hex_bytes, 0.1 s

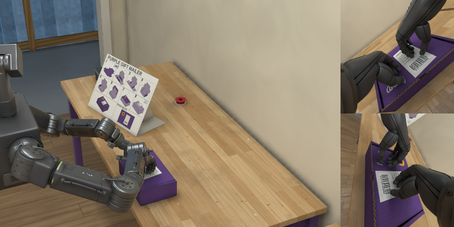R -109 1250 1676, 1 100 1, 26 -2 97, 14, tips 12 27 105, 18 54 106, 3 53 106, -10 52 102, -23 54 92. L -155 1251 1738, 8 98 -19, -96 3 -27, 13, tips 12 -26 105, 18 -52 105, 4 -52 104, -10 -52 101, -23 -55 92. Base. Camera 2118, 0 50 87, 100 0 0

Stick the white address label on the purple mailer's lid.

85C7C4805800800800DA98008008008027EE8017FC7F4801800800800800800800800800800800800800D2F800800800800800800800800800800800800800800800800800800
